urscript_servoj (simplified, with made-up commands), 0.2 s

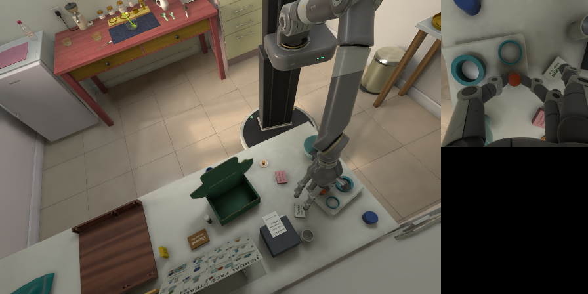R joints -6 51 -20 94 30 37 27, 695 -67 66, 20 6 -98, 26 -97 -1, 22, tips 0 -24 176, 30 95 176, 0 22 178, -30 95 176. Torso joints 773. Base. Camera 974 -385 951, -54 -4 -84, 15 98 -15
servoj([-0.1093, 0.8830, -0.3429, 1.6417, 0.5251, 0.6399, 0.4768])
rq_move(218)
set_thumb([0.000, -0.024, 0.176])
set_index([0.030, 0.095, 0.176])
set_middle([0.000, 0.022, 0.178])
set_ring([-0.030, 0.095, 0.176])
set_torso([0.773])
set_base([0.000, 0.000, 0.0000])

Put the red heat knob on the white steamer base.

servoj([-0.1055, 0.8900, -0.3380, 1.6400, 0.5309, 0.6316, 0.4749])
rq_move(242)
set_thumb([0.000, -0.015, 0.173])
set_index([0.030, 0.096, 0.176])
set_middle([0.000, 0.008, 0.173])
set_ring([-0.030, 0.094, 0.176])
